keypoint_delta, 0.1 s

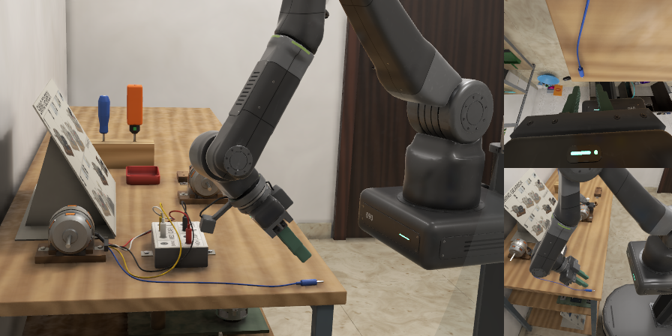R 97 425 1195, 64 75 15, -27 4 96, 30. Camera 484, 1 23 97, 100 -4 0

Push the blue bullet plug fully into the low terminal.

R507521485507494506508490507
